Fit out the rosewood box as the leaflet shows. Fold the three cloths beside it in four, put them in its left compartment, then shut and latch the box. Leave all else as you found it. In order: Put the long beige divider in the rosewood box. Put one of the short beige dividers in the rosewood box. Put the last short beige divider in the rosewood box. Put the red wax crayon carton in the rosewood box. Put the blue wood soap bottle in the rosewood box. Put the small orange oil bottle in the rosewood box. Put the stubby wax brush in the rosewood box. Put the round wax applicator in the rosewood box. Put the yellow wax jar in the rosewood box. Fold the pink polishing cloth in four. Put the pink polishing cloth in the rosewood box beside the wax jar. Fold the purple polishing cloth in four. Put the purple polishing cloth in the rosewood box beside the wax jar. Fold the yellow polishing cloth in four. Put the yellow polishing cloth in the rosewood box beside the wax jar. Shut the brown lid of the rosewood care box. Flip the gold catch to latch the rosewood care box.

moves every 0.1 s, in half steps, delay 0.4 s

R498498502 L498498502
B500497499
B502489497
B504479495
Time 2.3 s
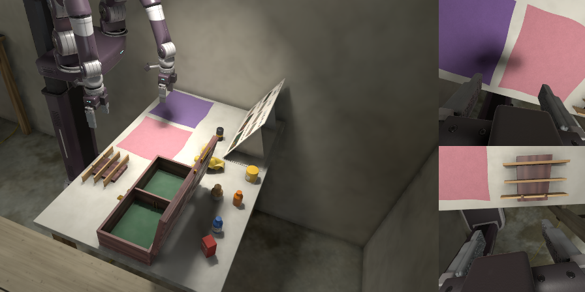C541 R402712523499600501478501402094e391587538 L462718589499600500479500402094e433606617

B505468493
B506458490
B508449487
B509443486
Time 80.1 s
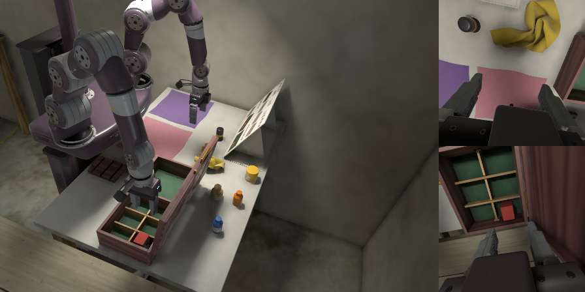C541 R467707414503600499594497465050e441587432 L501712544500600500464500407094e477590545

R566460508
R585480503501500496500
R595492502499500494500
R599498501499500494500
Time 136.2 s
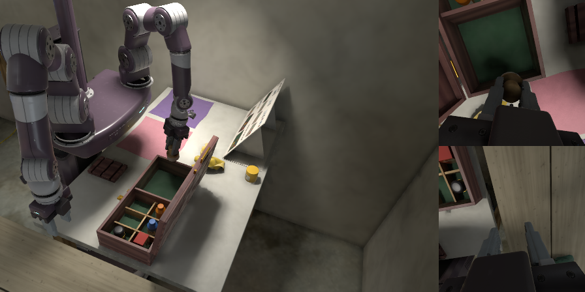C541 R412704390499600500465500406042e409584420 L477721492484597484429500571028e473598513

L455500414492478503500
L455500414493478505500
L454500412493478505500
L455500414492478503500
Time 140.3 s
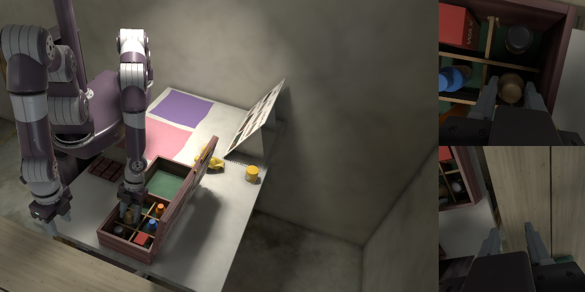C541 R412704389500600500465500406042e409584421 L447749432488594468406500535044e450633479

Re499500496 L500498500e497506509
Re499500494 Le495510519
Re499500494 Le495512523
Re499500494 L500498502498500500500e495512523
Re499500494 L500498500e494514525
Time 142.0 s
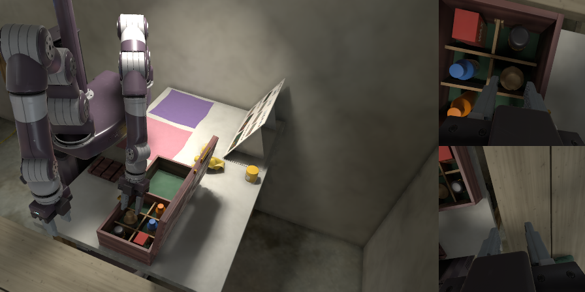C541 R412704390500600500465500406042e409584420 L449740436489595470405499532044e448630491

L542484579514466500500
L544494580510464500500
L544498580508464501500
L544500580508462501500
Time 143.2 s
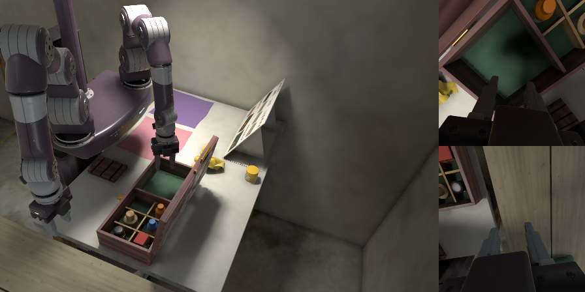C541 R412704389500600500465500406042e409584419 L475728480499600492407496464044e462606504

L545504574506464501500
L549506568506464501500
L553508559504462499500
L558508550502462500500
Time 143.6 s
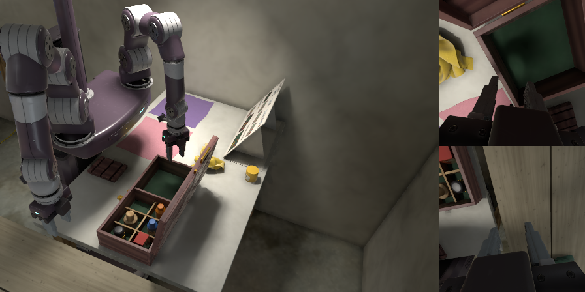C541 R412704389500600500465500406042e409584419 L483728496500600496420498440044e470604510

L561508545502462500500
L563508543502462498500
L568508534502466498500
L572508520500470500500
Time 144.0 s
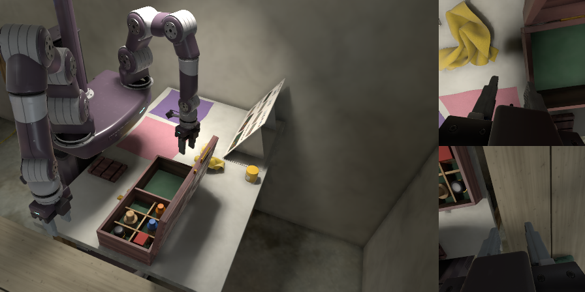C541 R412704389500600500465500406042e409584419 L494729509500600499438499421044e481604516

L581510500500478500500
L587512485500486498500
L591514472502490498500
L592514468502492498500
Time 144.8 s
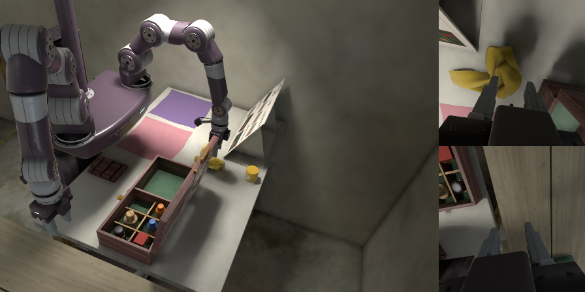C541 R412704390500600500465500406042e409584419 L526733512499600500470500405044e497613523

L587514475498492498500
L579516484498492498500
L567516500499490496500
L553516514499490496500
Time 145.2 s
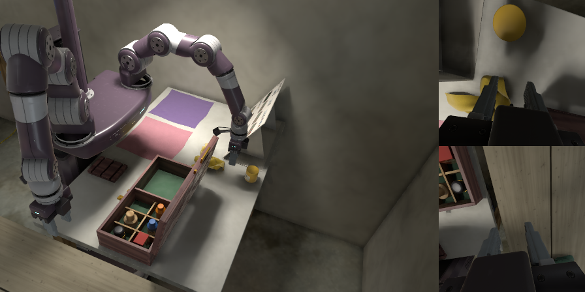C541 R412704390500600500465500406042e409584419 L545736505499600501475501403044e504624520

L535514519500492498500
L522510515498494498500
L511504508
hold
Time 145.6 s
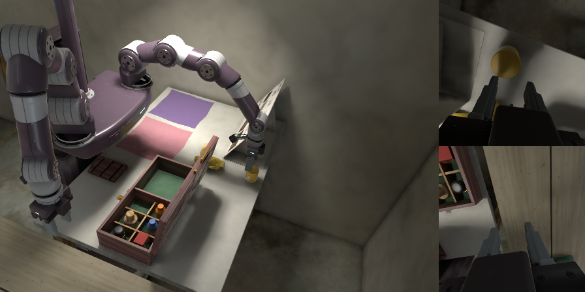C541 R412704389500600500465500406042e409584419 L561739502500600501482501402044e510638520

hold
hold
hold
L500500502500500500528
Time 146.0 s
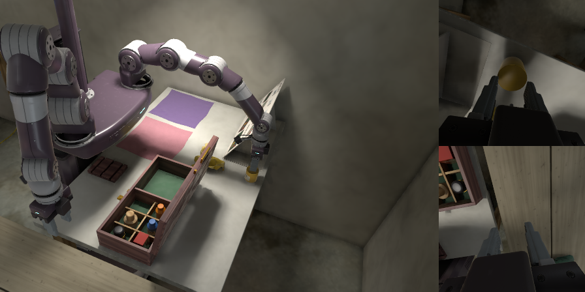C541 R412704390500600500465500406042e409584419 L565741505500600500485500401044e512643522

L500502502
L500504502
L498506502
L498508502
L500508502
L500510500
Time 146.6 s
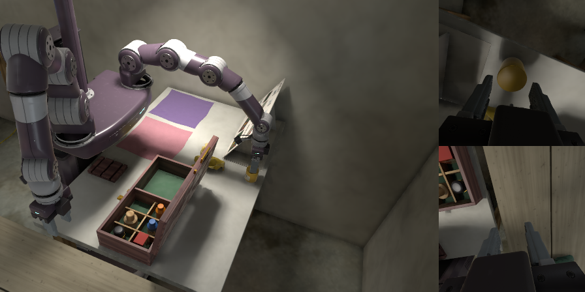C541 R412704390500600500465500406042e409584419 L565742505500600500485500401073e512644522

L500512500
L498518502
L498522502
L498524502
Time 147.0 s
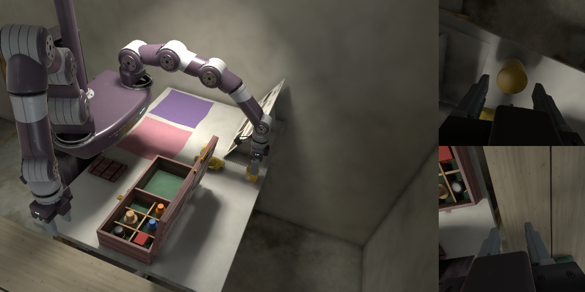C541 R412704390500600500465500406042e409584419 L565744505500600500485500401072e512646522

L498522502
L498518502
L500510502
L498504500
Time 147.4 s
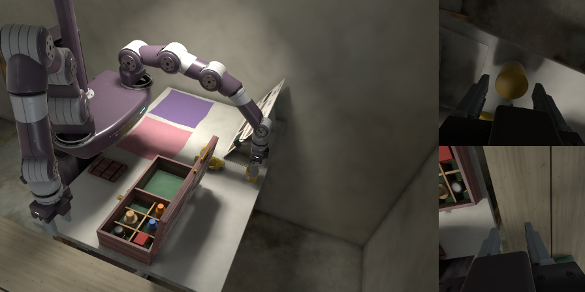C541 R412704390500600500465500406042e409584419 L566747505500600500485500401072e512650522

hold
hold
hold
hold
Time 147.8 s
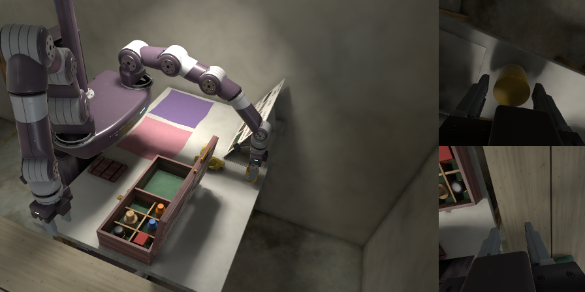C541 R412704390500600500465500406042e409584419 L566751505500600500485500401072e513654522

L500498502500500500493
hold
L498498502500500500493
hold
L498498502500500500493
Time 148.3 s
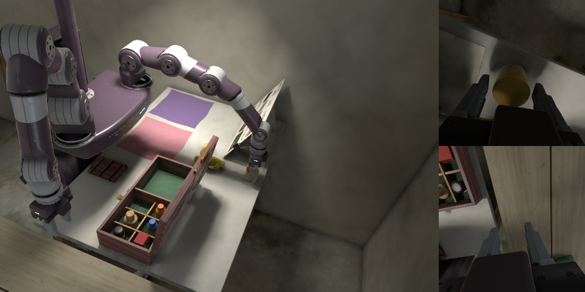C541 R412704390500600500465500406042e409584419 L566752505500600500485500401072e512654522

hold
L498498502500500500493
hold
hold
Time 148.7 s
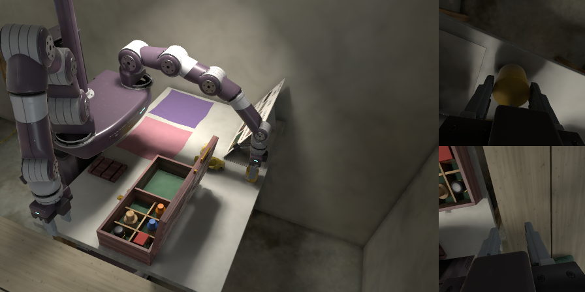C541 R412704390500600500465500406042e409584419 L566752505500600500485500401054e512654522

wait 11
L498494500
L496488501
L493478497
L487470494500502500500
L478462487500506500500
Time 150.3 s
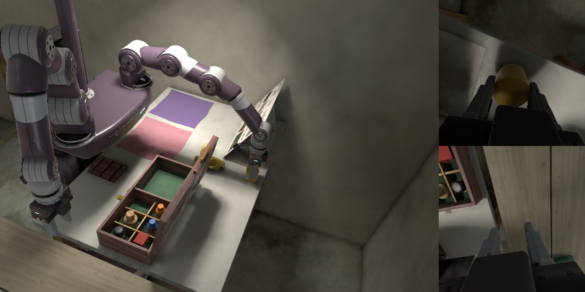C541 R412704390500600500465500406042e409584419 L566752505500600500485500401054e512654522

L465458483500510500500
L452458489500510500500
L439462499500510502500
L425466515500508502500
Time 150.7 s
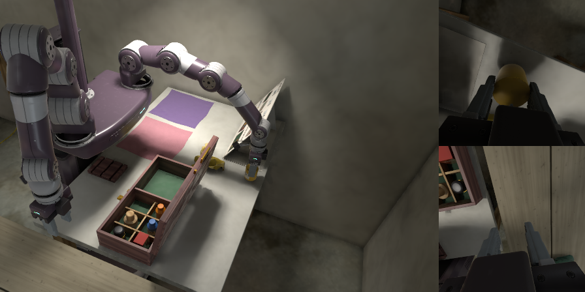C541 R412704390499600500465500406042e409584419 L564747504500600500484500401054e512649521

L415470529500508502500
L410472536500508502500
L408472536500506502500
L410472536500506502500
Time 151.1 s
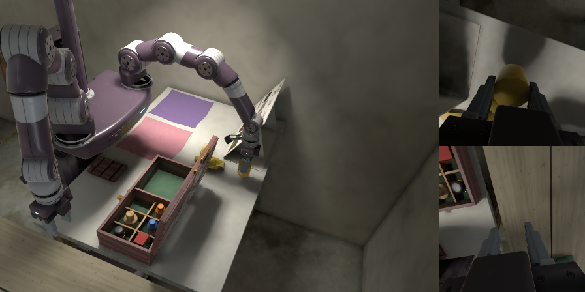C541 R412705389499600500465500406042e409584419 L553740502501600500477500403054e508635519

L410472536500506502500
L408474536500508502500
L408474536500508502500
L413476529500510502500
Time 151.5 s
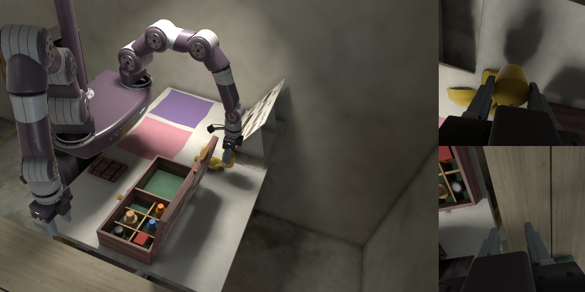C541 R412704390499600500465500406042e409584419 L535734508501600500472501404054e501620521

L422478520500514502500
L432482506500522502500
L440486493500530502500
L449490481500534502500
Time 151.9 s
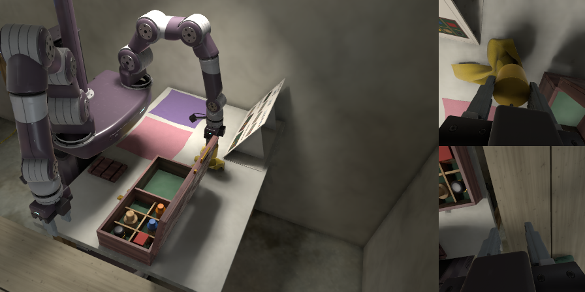C541 R412704390499600500465500406042e409584419 L517729515501600500467501406054e493609524

L452492477500536502500
L454492475500536502500
L452490475500536502500
L454490475498536500500
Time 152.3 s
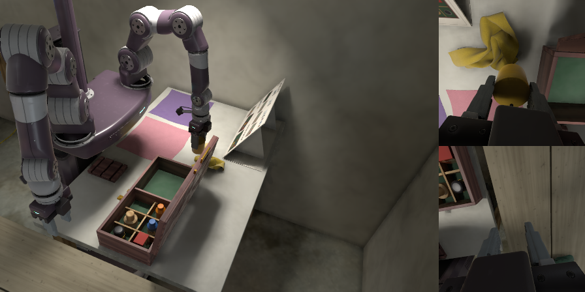C541 R412704390499600500465500406042e409584419 L503726515501600500451501413054e486602524

L453492473498536500500
L455494466500538500500
L457494456500538502500
L457496446500536502500
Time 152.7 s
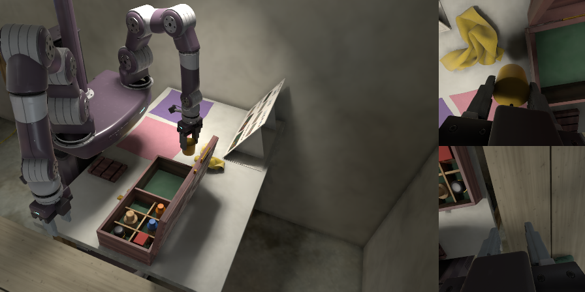C541 R412704389499600500465500406042e409584419 L494724509500600501430501429054e480600519

L459498439500536500500
L462500435498536500500
L462500435498536500500
L460500435498538502500
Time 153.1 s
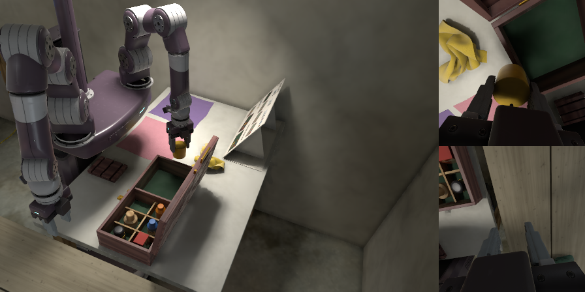C541 R412704390499600500465500406042e409584419 L485723501500600501413501450054e474598513

L462498433498538502500
L462498435498536500500
L462498435498536500500
L460500435498536500500
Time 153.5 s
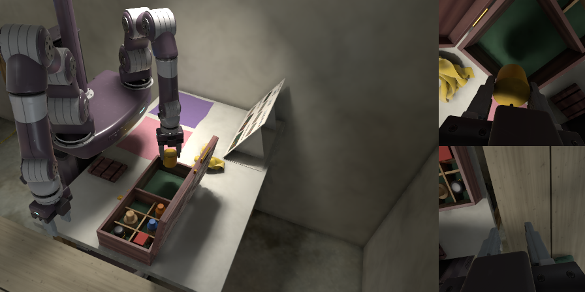C541 R412704389499600500465500406042e409584419 L477723488501600501403501474054e467599505

L462500433498536500500
L462500433500536500500
L462500435500536502500
L465504439498532502500
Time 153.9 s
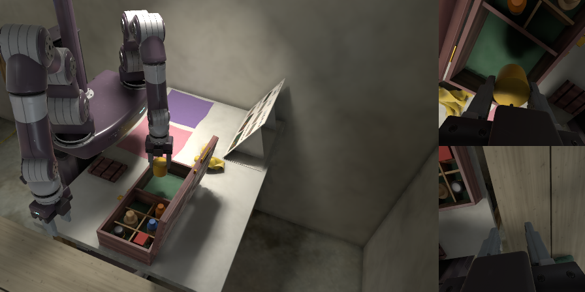C541 R412704389499600500465500406042e409584419 L469723474501600500400501501054e460601497

L469512444498524500500
L475520453498514500500
L478526463
L486522474
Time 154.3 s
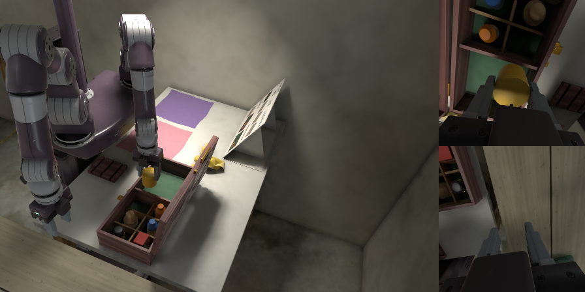C541 R412704389500600500465500406042e409584419 L461723460500600501404500526054e453604491

L492514485
L495506495
hold
L500498502
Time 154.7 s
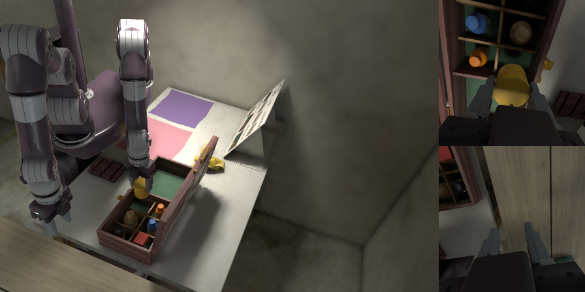C541 R412704389500600500465500406042e409584420 L456728451500600500406500535054e450610485

hold
hold
hold
hold
L500498502
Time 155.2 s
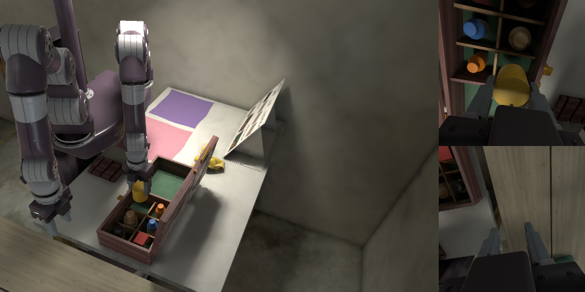C541 R412704390500600500465500406042e409584420 L455729449500600500406500535054e449612483

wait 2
L501502504
L501506504
L503510506
L503514506
L503518506
L501522504
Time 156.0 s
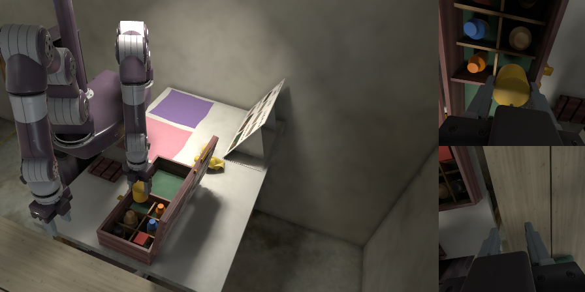C541 R412704389500600500465500406042e409584419 L456730450500600500406500535054e449612483

L500522502
L500520502
L500514502
L500508502
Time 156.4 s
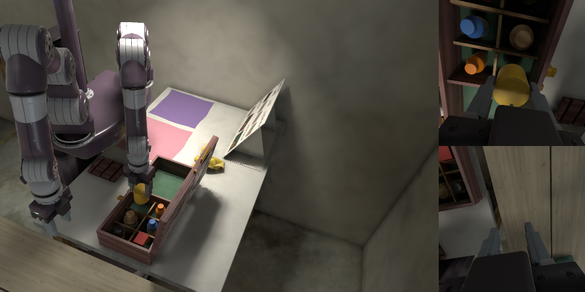C541 R412704389500600500465500406042e409584419 L456734450500600500406500535054e450615482

L498504502
hold
hold
hold
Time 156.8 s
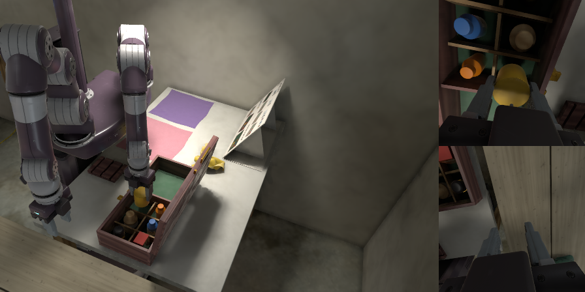C541 R412704389500600500465500406042e409584419 L456738450500600500406500535054e450618480

L500502502
L500508502
L500518502
L501528504
L501532504
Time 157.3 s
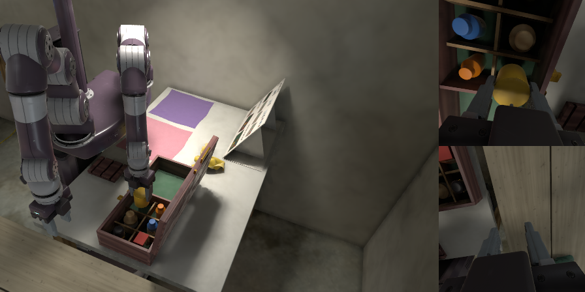C541 R412704389500600500465500406042e409584419 L456738450500600500406500534054e450619480

L498532502
L498526502
L500520502
L500516502
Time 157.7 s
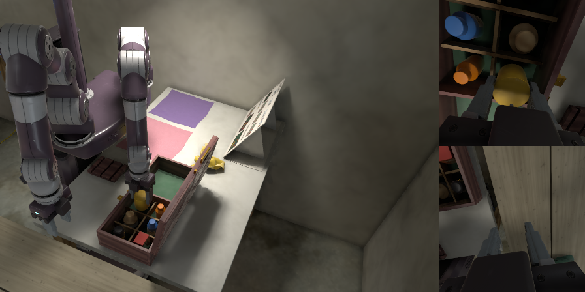C541 R412704389500600500465500406042e409584419 L456743450500600500406500535054e451622479

L500510502
L498506502
L500502502
hold
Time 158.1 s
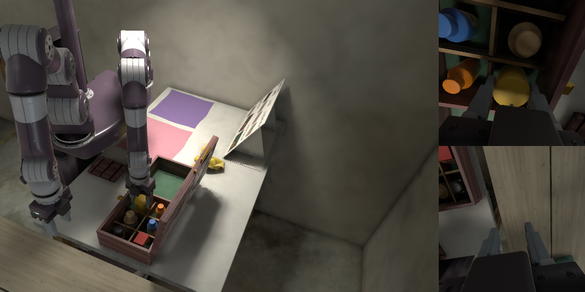C541 R412704389500600500465500406042e409584420 L456749450500600500406500535054e451628477

L500502502
hold
hold
L500502502500502500510
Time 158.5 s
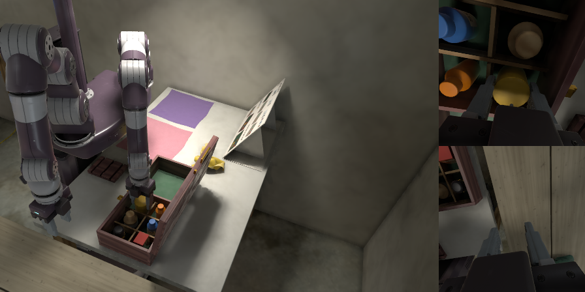C541 R412704390500600500465500406042e409584419 L456750450500600500406500535054e451629477

L500502502500502500508
L500500502
L498496502
hold
hold
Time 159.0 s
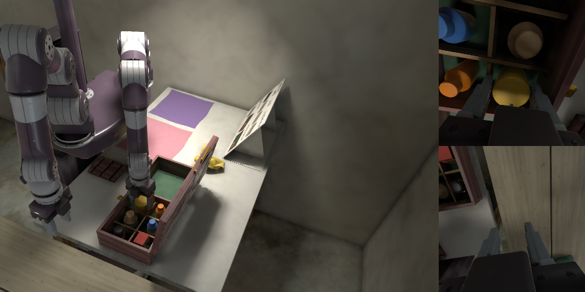C541 R412704390500600500465500406042e409584419 L456750450500600500406500535063e451629477

hold
R501498504 L500494502
R503498506 L500486502
R505498507 L500474502
R508498511 L500464502500498500500
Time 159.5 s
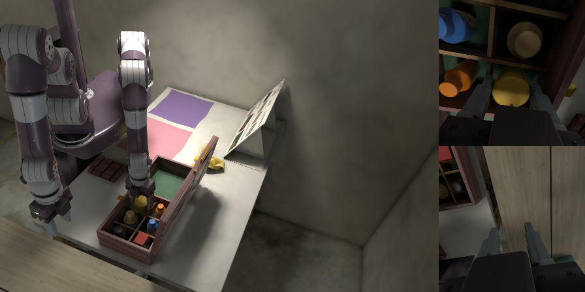C541 R412704389500600500465500406042e409584420 L456750450500600500406500535062e451629477

R515500518500498498500 L501452504500496500500
R524502527500494498500 L503444508500494500500
R534504539500490500500e519500519 L508440515500488500500
R539504547500488500500 L513440522500480500500
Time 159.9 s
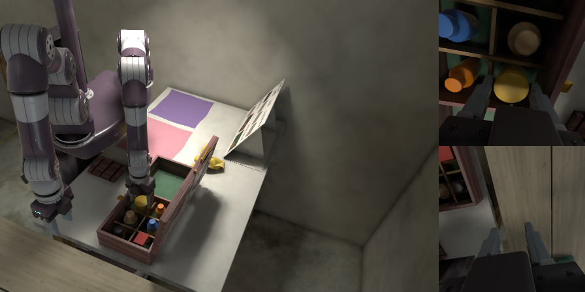C541 R413704390499600500465500406042e409584420 L456746450500600500406500535062e451627477

R535504543500488500500 L517450530500474500500
R527502534500490500500 L519462534502470500500
R523502529500490498500 L519474536502466500500
R520502523500492498500 L520480537500464500500
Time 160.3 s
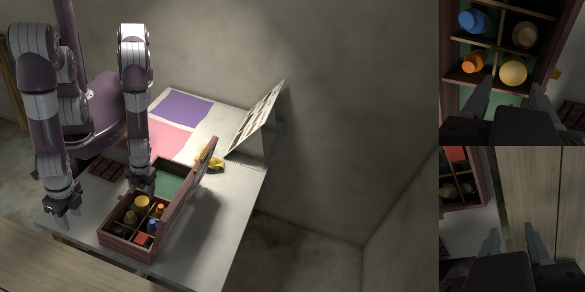C541 R418705396500600500470500405042e412583422 L457735452500600499404500529062e451617482

R518502524500492500500 L520482537500464500500
R518502524500492500500 L522482539500466502500
R518502524500494498500 L522480539502466502500
R518502524502494498500 L522482539502466500500
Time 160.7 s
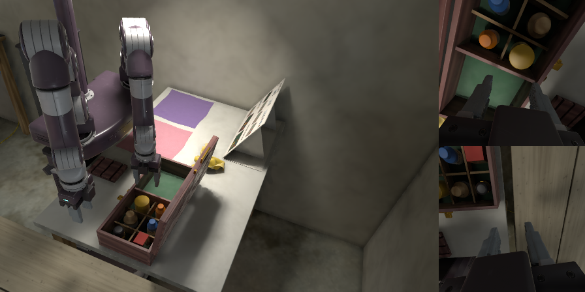C541 R424706403500600499478499403042e416583426 L461728459500600499400500506062e453609488

R518502524502494500500 L522482537500466500500
R517502522500492500500 L519482536500466500500
R518502524500492500500 L520482537500464500500
R518502524500494498500 L520482539502464500500
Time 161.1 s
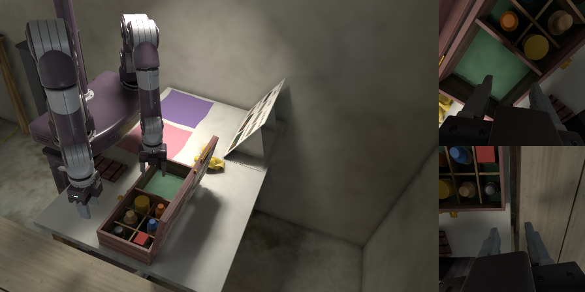C541 R427707407500600499482499402042e418583427 L466724467500600500402500481062e456604493

R518502524500494498500 L522480539502466500500
R518502524500492500500 L522480537500466500500
R518502524500492500500 L520482537500466500500
R518502524500494500500 L522482537500466500500
